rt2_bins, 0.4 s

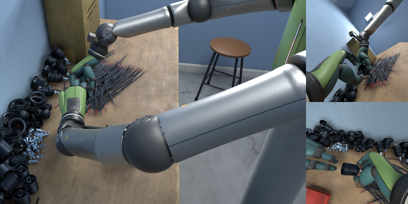R 680 -37 93, -32 52 -79, 95 18 -27, 14, tips 8 28 123, 15 68 126, 6 45 63, -10 43 56, -22 42 51. L 650 31 135, 31 -75 -58, -24 52 -82, 41, tips 16 -18 124, 24 -75 126, 5 -73 125, -10 -42 57, -22 -41 51. Camera 270 709 714, 17 -77 -61, -96 -26 6

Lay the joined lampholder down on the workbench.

0 134 143 126 98 91 122 255 128 128 128 128 128 128 128 128 128 128 128 128 128 128 128 90 154 139 102 150 135 102 128 131 128 128 123 128 128 121 128 128 130 133 129 129 131
